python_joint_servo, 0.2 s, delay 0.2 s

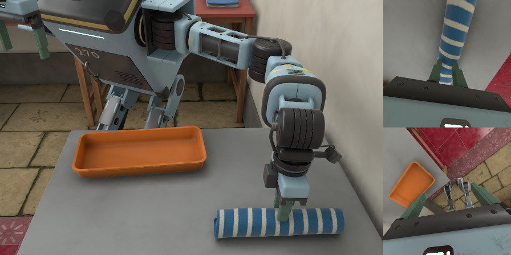R joints 154 3 -84 82 -60 101 -97, 428 52 291, 0 0 -100, 0 -100 0, 110. L joints 121 81 -83 63 -92 93 -84, 443 702 61, 0 0 -100, 91 42 0, 25. Torso joints 299. Base. Camera 952 737 616, -73 -35 -59, -43 90 0
right.servo_j([2.696, 0.058, -1.465, 1.432, -1.054, 1.761, -1.689])
right.gripper.move(0.110)
left.servo_j([2.109, 1.421, -1.452, 1.103, -1.611, 1.624, -1.459])
left.gripper.move(0.025)
torso.move(0.299)
base.move(0.000, 0.000, 0.000)

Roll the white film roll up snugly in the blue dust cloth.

right.servo_j([2.695, 0.054, -1.467, 1.423, -1.055, 1.763, -1.693])
left.servo_j([2.123, 1.186, -1.441, 0.690, -1.654, 1.620, -1.640])
